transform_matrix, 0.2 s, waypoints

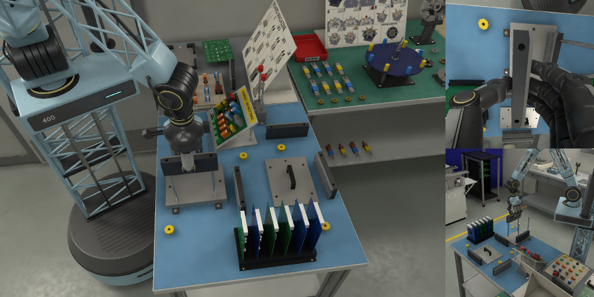R 512 238 220, -8 3 -100, -90 43 9, 17, tips 0 -22 175, 30 19 178, 0 19 178, -30 19 177. Base. Camera 1076 29 928, -58 33 -75, 53 85 -4
matrix: -0.428 -0.900 -0.085 0.512 -0.904 0.427 0.029 0.238 0.010 0.089 -0.996 0.220; gripper: 0.017; thumb: 0.000 -0.022 0.175; index: 0.030 0.019 0.178; middle: 0.000 0.019 0.178; ring: -0.030 0.019 0.177
base: 0.000 0.000 0.000

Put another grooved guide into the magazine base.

matrix: -0.435 -0.897 -0.079 0.512 -0.900 0.433 0.040 0.238 -0.001 0.089 -0.996 0.175; gripper: 0.003; thumb: 0.000 0.001 0.165; index: 0.030 0.007 0.173; middle: 0.000 0.007 0.173; ring: -0.030 0.006 0.173
